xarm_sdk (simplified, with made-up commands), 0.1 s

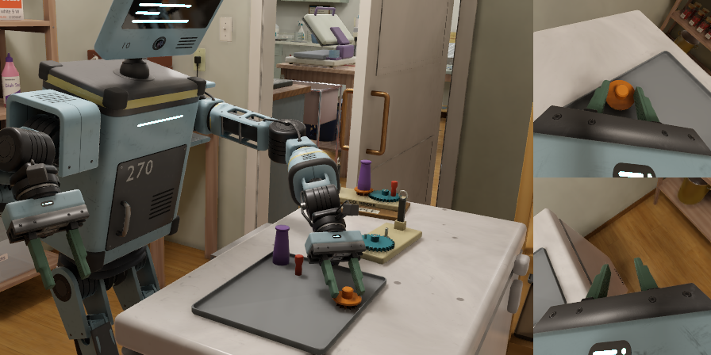R 405 -568 172, 61 -20 -77, -36 -93 -4, 43. L 675 -119 37, 56 -58 -59, -71 -70 1, 44. Base. Camera 1053 -1139 563, -47 84 -27, 87 49 4
right.set_servo_cartesian([404.7, -567.9, 171.7, -177.2, -39.7, -22.6])
right.set_gripper_position(330)
left.set_servo_cartesian([674.7, -118.8, 37.4, 178.8, -53.7, -44.4])
left.set_gripper_position(337)
base.move(0.0, 0.0, 0.0)

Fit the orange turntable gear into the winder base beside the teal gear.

right.set_servo_cartesian([405.0, -567.6, 171.3, -177.2, -39.7, -22.6])
left.set_servo_cartesian([675.0, -119.1, 34.9, 178.7, -53.6, -44.2])
